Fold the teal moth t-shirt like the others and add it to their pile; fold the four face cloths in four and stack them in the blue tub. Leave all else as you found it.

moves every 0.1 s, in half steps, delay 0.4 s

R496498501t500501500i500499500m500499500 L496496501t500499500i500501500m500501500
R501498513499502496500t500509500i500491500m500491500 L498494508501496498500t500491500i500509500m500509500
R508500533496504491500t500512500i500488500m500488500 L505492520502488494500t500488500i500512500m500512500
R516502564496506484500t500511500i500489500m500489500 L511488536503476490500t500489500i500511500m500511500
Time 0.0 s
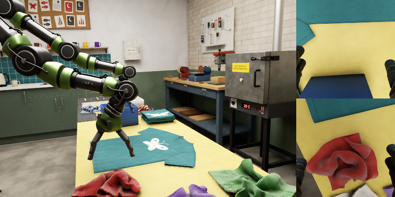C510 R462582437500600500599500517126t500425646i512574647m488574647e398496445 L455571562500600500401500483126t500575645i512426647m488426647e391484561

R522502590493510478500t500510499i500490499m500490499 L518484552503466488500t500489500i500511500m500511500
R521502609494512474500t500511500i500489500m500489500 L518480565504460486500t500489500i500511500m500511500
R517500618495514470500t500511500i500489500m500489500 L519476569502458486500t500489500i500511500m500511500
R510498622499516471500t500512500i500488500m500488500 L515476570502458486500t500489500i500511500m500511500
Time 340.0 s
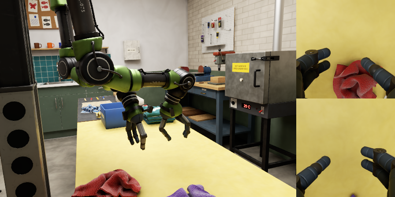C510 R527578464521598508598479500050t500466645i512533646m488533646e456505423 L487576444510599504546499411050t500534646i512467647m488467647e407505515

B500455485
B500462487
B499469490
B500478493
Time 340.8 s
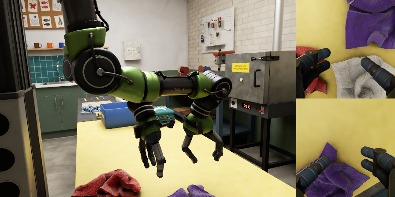C510 R541578414521598507597480491050t500466645i512533646m488533646e467505378 L500576398510599504538500407050t500534646i512467647m488467647e428505475

hold
hold
hold
hold
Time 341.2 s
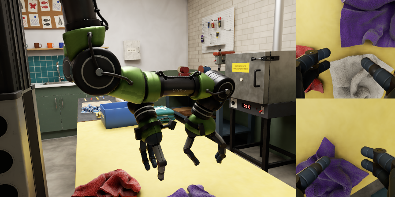C510 R541578412521597506597479490050t500466645i512533646m488533646e468505375 L500576396510599503537499407050t500534646i512467647m488467647e429505472

hold
hold
hold
R497502503498496499500t500505500i500495500m500496500 L501508503500498500500t500499500i500501500m500501500
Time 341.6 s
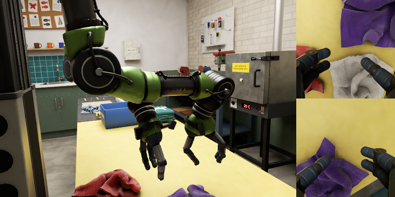C510 R541578412521598506597479490050t500466645i512533646m488533646e468505375 L500576396510599503537499407050t500534646i512467647m488467647e429505472

R495504502498492499500 L503518503499496502500t500494499i500505499m500505499
R492508503498488499500t500505500 L507532505499494502500t500498500i500502500m500502500
R489510506497484501500t500504500i500496500m500496500 L509540506497492501500t500493498i500505499m500505499
R488512508496484500500i500498500m500499500 L510546508497490501500t500501500i500499500m500499500
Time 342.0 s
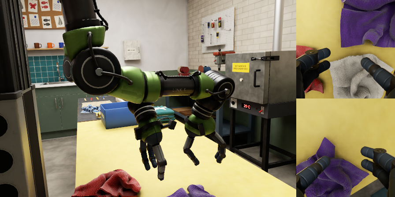C510 R541578412521598506597479490050t500466645i512533646m488533646e468505375 L500576396510599503537499407050t500534646i512467647m488467647e429505471

R488514508496482500500t500511497i500492498m500492499 L512548509497490501500i500499500m500499500
R488516508496480500500t500502499i500499500m500499500 L512548509499490504500
R488518508496478500500t500509498i500493499m500493499 L510548508499490504500
R489522506495474502500t500495502i500503501m500501501 L507544505
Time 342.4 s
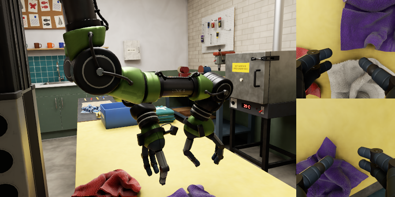C510 R540580413521598506598479499038t500472645i512527646m488528646e468505375 L502583397509600503541499409041t500529645i512471646m488471646e431505470

R490528504492470503500 L505538504498496499500
R491532505491466505500i500504501 L503532503
R493534506491464507500 L499528502
R493534506492462510500t500499500 L500524500
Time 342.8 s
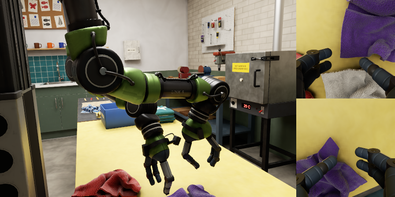C510 R538583414519598506597480512027t500479644i512522646m488523646e469504376 L504591398506600502546499411045t500531645i512470646m488470646e434505468

R494534504492462510500 L498522499
R493536502492466510500 L498520499
R493538502493470508500 L497518501
R492538499494474509500 L497516501
